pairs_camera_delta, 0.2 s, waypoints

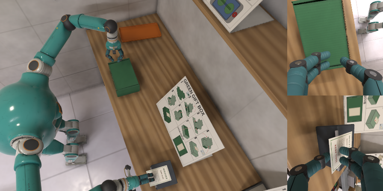R 29 425 962, 78 8 63, 57 -51 -64, 16, tips 0 -17 146, 12 16 147, -12 16 147. L -180 -232 1206, -1 61 79, -99 8 -7, 19, tips 0 19 146, 12 -17 146, -12 -18 146. Base. Camera 1979, 3 -47 -88

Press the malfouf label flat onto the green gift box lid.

R: position x=-1 y=+0 z=+0 rotation rx=-0.1 ry=+0.0 rz=+0.4 grip=-10 thumb thumb_x=+0 thumb_y=+6 thumb_z=+0 index index_x=+0 index_y=-5 index_z=+0 middle middle_x=+0 middle_y=-6 middle_z=+0 | L: position x=+0 y=+0 z=+0 grip=+1 thumb thumb_x=+0 thumb_y=+1 thumb_z=+0 index index_x=+0 index_y=+0 index_z=+0 middle middle_x=+0 middle_y=+0 middle_z=+0 | base forward=+0 left=+0 turn_left=+0.0
